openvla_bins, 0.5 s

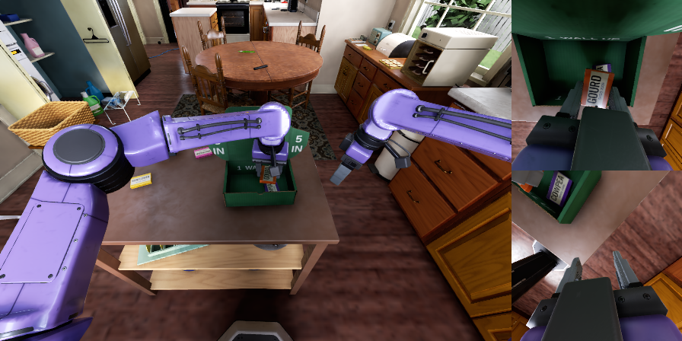R 247 7 554, -18 63 76, 62 -53 58, 60. L 41 5 606, 2 57 82, 99 9 -8, 50. Base. Head 2 46. Camera 1350, 0 -70 -72

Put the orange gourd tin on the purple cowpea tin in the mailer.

128 128 128 128 128 128 162 136 162 164 128 127 126 120 128 128 128 128 128
